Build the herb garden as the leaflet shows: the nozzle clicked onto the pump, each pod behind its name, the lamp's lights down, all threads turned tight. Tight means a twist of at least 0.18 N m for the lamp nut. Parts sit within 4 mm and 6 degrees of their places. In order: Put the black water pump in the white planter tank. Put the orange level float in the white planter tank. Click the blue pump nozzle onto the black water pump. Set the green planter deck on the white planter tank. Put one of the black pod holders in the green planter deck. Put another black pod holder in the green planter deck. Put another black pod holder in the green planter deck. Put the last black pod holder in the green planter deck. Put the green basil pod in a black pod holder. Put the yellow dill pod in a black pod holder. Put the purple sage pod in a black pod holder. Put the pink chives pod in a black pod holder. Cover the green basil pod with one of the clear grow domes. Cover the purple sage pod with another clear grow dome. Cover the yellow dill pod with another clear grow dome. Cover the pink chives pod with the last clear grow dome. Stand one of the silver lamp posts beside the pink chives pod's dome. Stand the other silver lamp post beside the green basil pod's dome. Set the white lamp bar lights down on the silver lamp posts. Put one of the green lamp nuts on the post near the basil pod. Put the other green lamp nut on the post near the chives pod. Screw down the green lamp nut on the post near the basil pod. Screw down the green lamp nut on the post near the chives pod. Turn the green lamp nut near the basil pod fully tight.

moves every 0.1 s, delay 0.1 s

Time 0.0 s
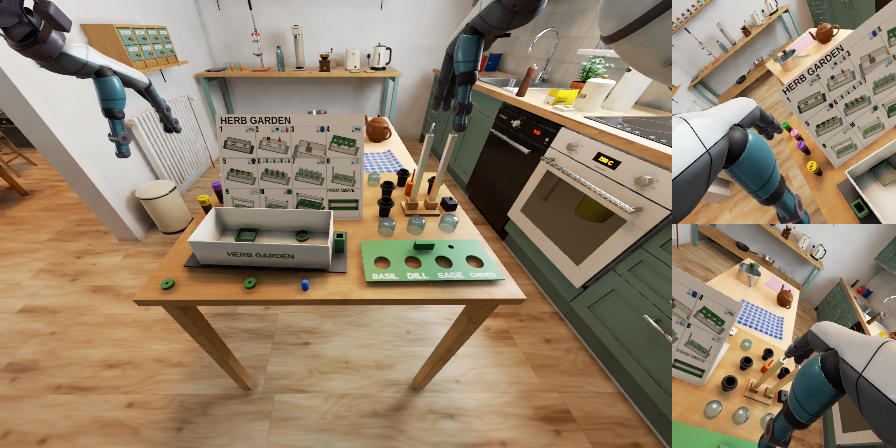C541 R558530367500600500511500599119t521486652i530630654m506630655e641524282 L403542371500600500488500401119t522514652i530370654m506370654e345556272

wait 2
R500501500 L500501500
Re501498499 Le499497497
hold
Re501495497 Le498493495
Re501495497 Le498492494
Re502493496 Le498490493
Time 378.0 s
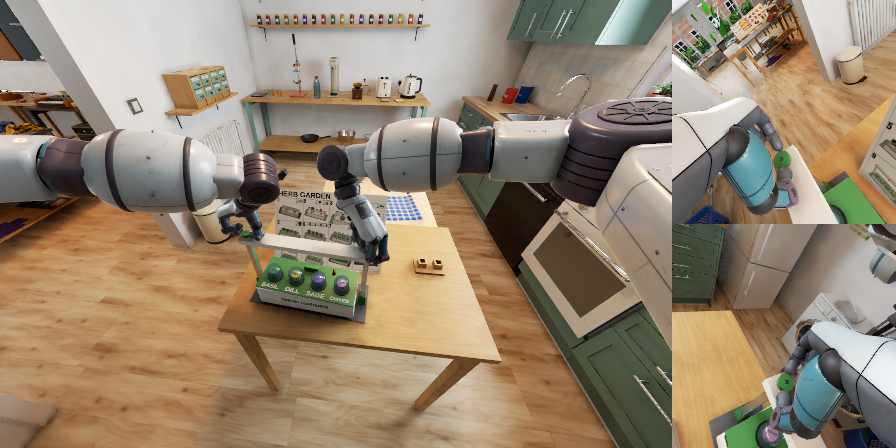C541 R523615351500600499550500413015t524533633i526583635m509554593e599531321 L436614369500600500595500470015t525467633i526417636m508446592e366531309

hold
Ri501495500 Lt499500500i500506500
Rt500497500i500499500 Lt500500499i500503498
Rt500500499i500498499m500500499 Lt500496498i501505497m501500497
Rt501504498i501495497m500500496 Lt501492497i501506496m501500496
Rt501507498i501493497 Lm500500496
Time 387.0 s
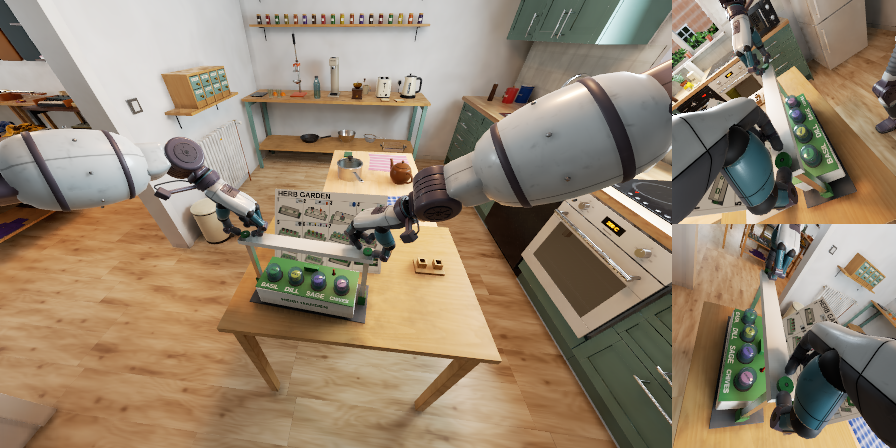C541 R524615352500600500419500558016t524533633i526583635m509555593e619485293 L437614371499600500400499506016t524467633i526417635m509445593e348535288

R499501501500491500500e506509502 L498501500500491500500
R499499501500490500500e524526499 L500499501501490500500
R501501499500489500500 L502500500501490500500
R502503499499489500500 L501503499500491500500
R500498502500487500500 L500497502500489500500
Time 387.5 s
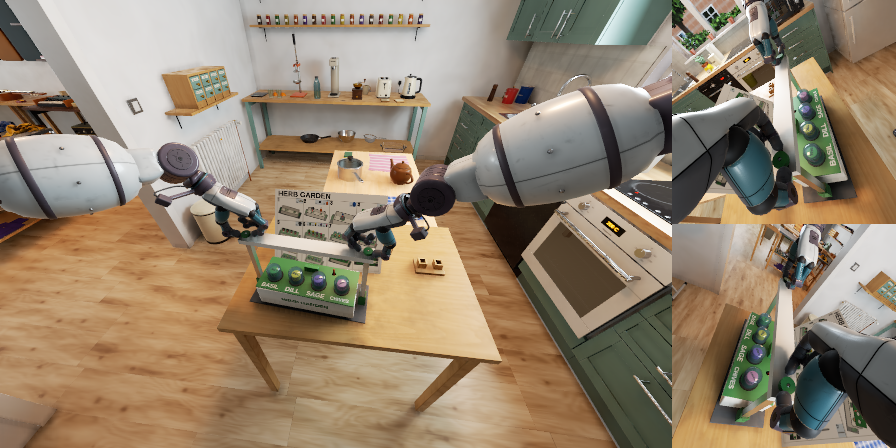C541 R524615352501600500410501544016t524533633i526583635m509555593e626493293 L437614370499600500400499490016t524467633i526417635m509445593e346535284

R499501500500481500500 L498500500500482500500
R499502500500480501500 L497502500500481500500e491498484
R500500500500487501500 L499500500501489499500
hold
hold
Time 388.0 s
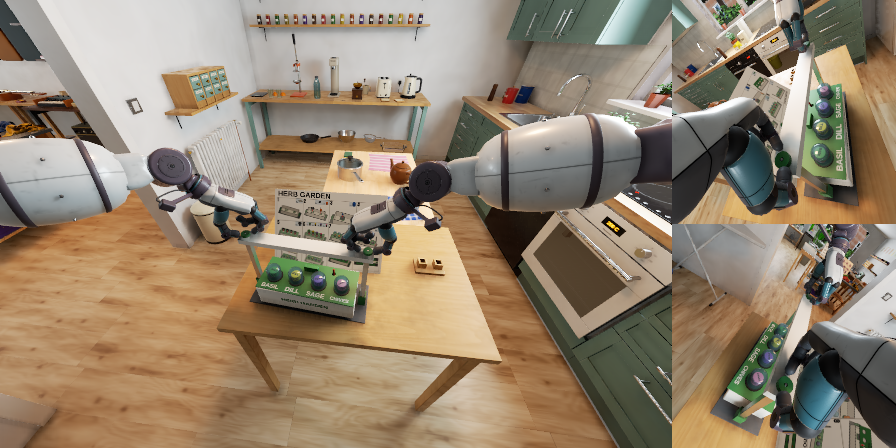C541 R524615352500600500402500519016t524533633i526583635m509555593e637515293 L436614371500600501406500467016t524467633i526417635m509445593e343535279

L499501500500500500500
hold
hold
R501501500t500499500i500497500
R502501500i500495500
hold
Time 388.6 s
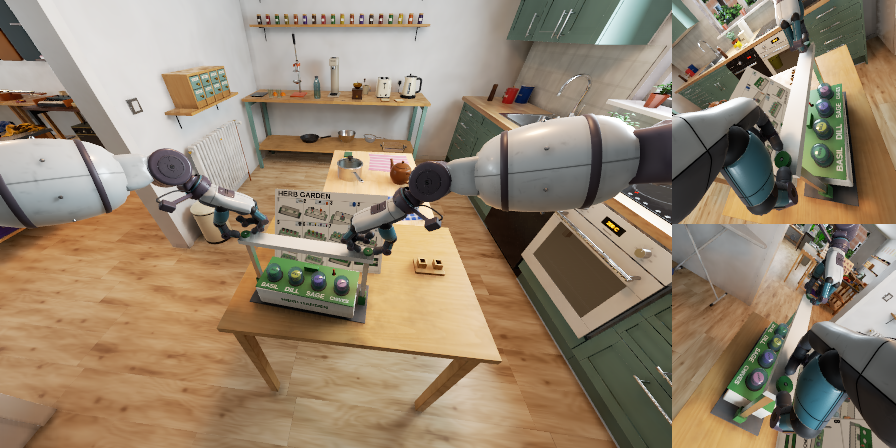C541 R524615352500600500402500519016t524533633i526583635m509555593e637515293 L436614371500600501406500467016t524467633i526417635m509445593e343535279

Ri501495500
Ri501495500
R500500500500501500500t500502499i500499499
R501500500499508500500t500506498i500496497m500500498
R501500500499515500500t501511496i502491495m500499496e495480497
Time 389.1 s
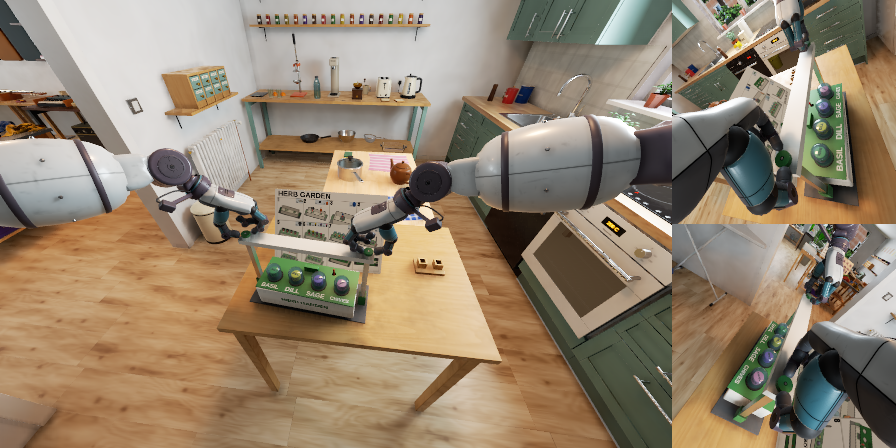C541 R525615352500600500402500521012t524533633i526577635m509555593e637514292 L436614371500600501406500467016t524467633i526417635m509445593e343535279

R500499499500517500500t501514495i502488494e495477496
R500499499501518500500m500500496e493478497
R501500498500518500500t502512496i502488495m500500496e494480497
R501499499500518500500t503512496i502487495m500500496e497488497
R500500499500518500500t503513495m500500496e505504497 L500500500
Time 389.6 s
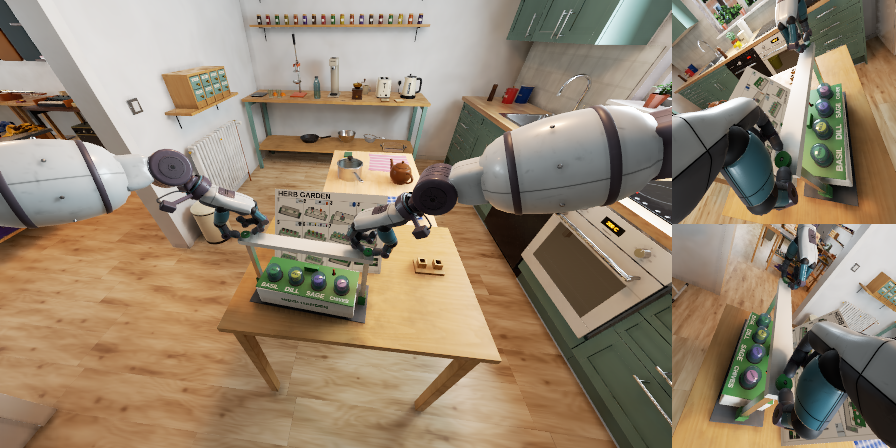C541 R525615352500600499412500548007t523537632i527575634m509554587e634505291 L436614371500600501406500467016t524467633i526417635m509445593e343535279

R501501499500518500500m500500496e511519497
R501501500501519500500m500500496e515528497
R501501500501519500500
R501501500500519500500m500501498
R500500500500518499500
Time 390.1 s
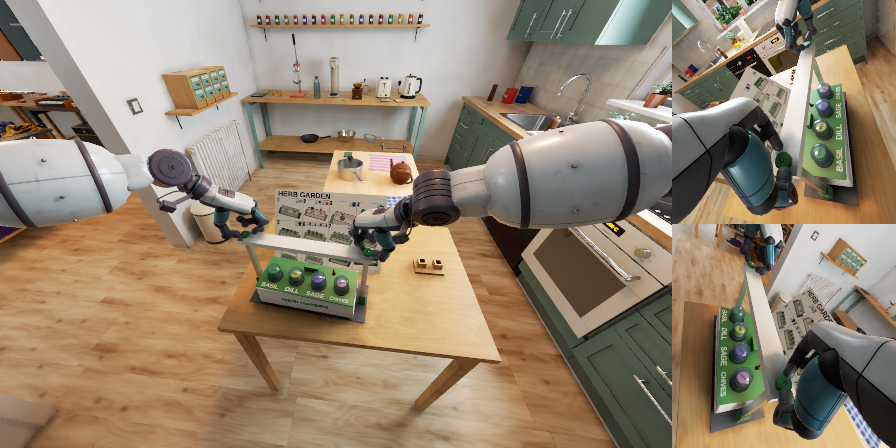C541 R525615352499600499436500577007t522537633i527575635m509554580e639514290 L436614371500600501406500467016t524467633i526417635m509445593e343535279

R500500500501518499500
R500500499501518500500
R500500500500519500500e494506508
R500500499500519499500
R499500500500518499500
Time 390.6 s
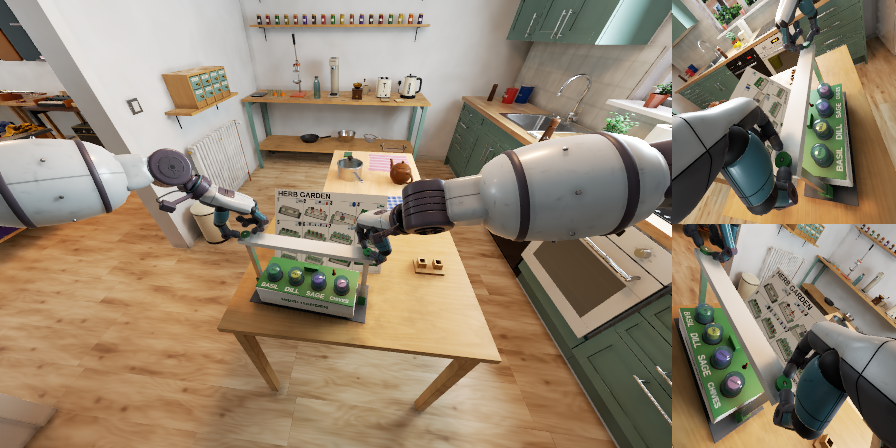C541 R525615352499600499465500594008t522537633i527575635m509555579e638518293 L436614371500600501406500467016t524467633i526417635m509445593e343535279

R499500499500518499500
R500500499500519499500
R500500499500519499500t506514494m500501499e485500514
R499501499500519499500
R499501499500519499500
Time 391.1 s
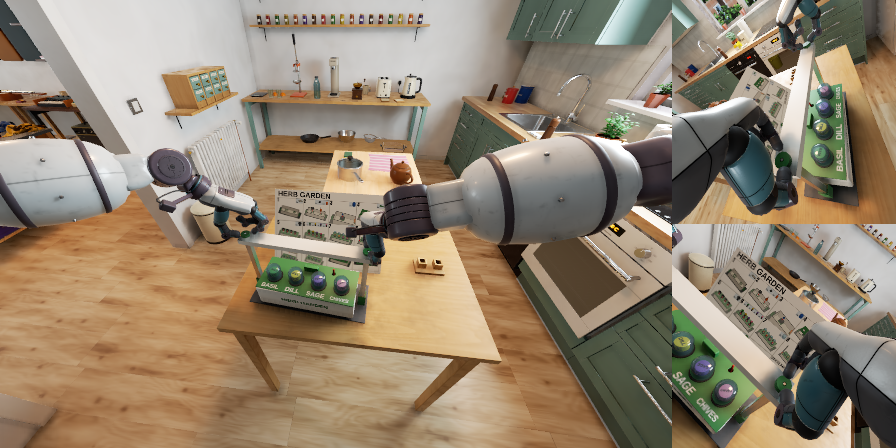C541 R526615351499600500494500600008t521537633i527575635m509555579e634519297 L436614371500600501406500467016t524467633i526417635m509445593e343535279

R499501499500518499500e483500514
R499501499500517499500
R498501499499513499500
R499502500499508499500
R499502500499505499500
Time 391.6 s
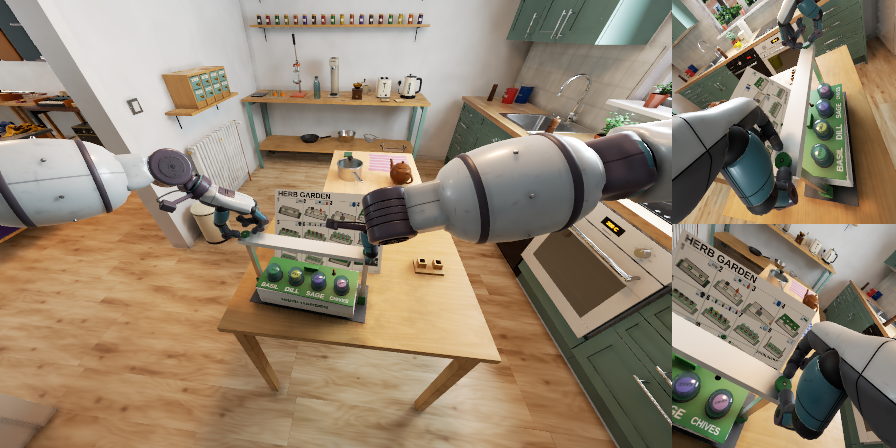C541 R526615351499600500525500597008t521537633i527575635m509556579e626520304 L436614371500600501406500467016t524467633i526417635m509445593e343535279

R499502499500504499500
R498502499500504499500
R498502500499504499500
R499502500499504500500
R499502500500504500500
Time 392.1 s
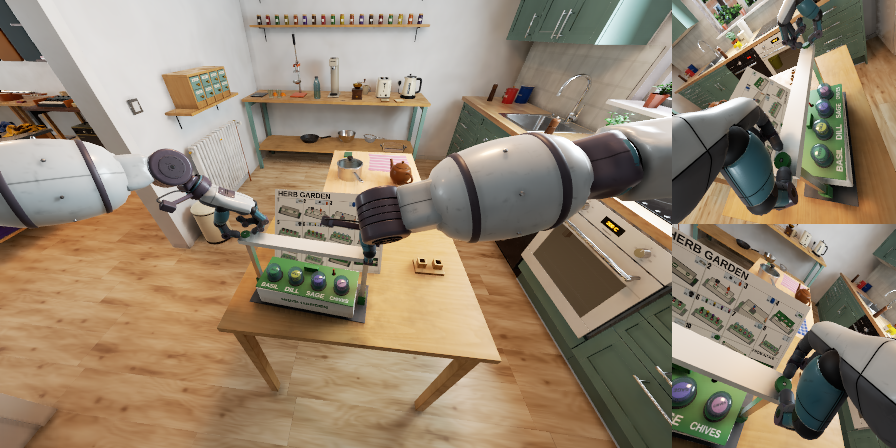C541 R526615351500600500531500595008t521537633i527575635m509556579e625521305 L436614371500600501406500467016t524467633i526417635m509445593e343535279

R499502499500504499500t507514494
R499502499499504499500e493498505
R498502500499505500500
R498502500499505500500
R499502500500504499500
